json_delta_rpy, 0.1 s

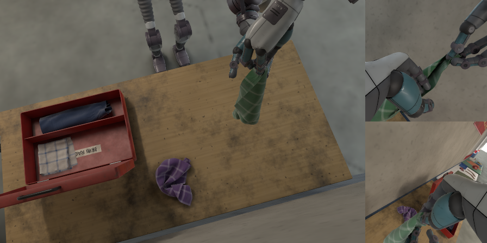R 905 72 1422, 15 -2 -99, 33 -94 7, 0, tips 22 52 154, 30 65 156, 6 60 153. L 872 55 1310, 62 -75 -22, -77 -64 0, 24, tips 21 -36 153, 30 -80 155, 6 -80 155. Base. Camera 1165 -187 2020, -29 6 -96, 30 95 -4

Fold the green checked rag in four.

{"left": {"position": {"x": 0.0, "y": -0.5, "z": -5.0}}}
